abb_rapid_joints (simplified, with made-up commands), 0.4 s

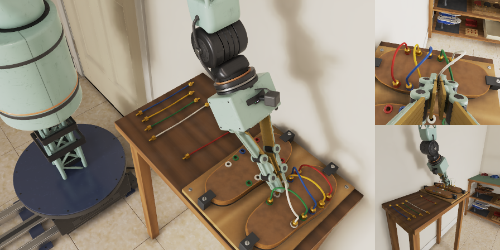R joints 71 47 120 26 -27 -9, 250 -832 84, 1 -63 -78, -100 -2 0, 3. Torso joints 156. Base. Camera -177 -1022 760, 42 50 -75, 76 -65 0
MoveAbsJ [70.7,47.0,119.9,26.0,-26.6,-9.2], v10, fine, tool0;
g_MoveTo 2.6;
Set_torso [156.2];
Set_base [0.0,0.0,0.0];

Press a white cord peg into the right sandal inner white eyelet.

MoveAbsJ [70.7,47.8,119.9,25.1,-27.5,-8.2], v30, fine, tool0;
g_MoveTo 0.1;
Set_base [0.1,-0.1,0.0];
